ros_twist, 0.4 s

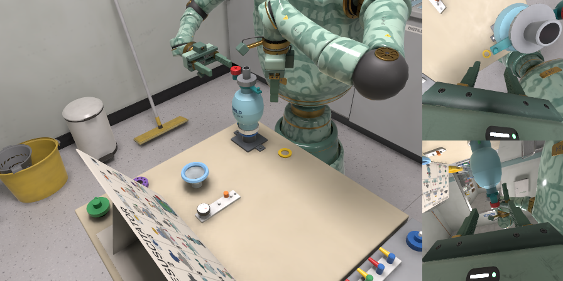R 331 -86 210, 0 100 -3, -100 0 1, 66. L 303 129 206, 0 -1 -100, -73 -68 1, 54. Base. Camera 881 707 712, -41 -66 -63, -80 59 -10

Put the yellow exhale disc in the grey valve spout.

right_twist: {linear: {x: 0.000, y: 0.000, z: 0.000}, angular: {x: 0.00, y: 0.00, z: 0.00}}
right_gripper: {position: 0.066}
left_twist: {linear: {x: -0.015, y: 0.077, z: -0.236}, angular: {x: -0.01, y: 0.00, z: 0.49}}
left_gripper: {position: 0.054}
cmd_vel: {linear: {x: 0.000, y: 0.000}, angular: {z: 0.000}}
